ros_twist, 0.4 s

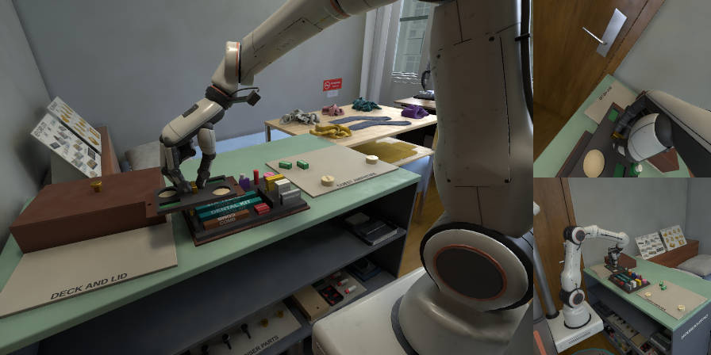R 523 288 133, 2 6 -100, 2 100 6, 7, tips 21 53 177, 33 82 178, 9 81 178, -15 61 79, -31 59 72. Base. Camera -72 372 419, 81 -38 -44, -44 -90 -5

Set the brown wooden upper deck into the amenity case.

twist: {linear: {x: 0.015, y: -0.187, z: -0.031}, angular: {x: 0.00, y: 0.02, z: 0.08}}
gripper: {position: 0.000}
thumb: {thumb_x: 0.000, thumb_y: 0.000, thumb_z: 0.000}
index: {index_x: 0.000, index_y: 0.000, index_z: 0.000}
middle: {middle_x: 0.000, middle_y: 0.000, middle_z: 0.000}
ring: {ring_x: 0.000, ring_y: 0.000, ring_z: 0.000}
little: {little_x: 0.000, little_y: 0.000, little_z: 0.000}
cmd_vel: {linear: {x: 0.000, y: 0.000}, angular: {z: 0.000}}
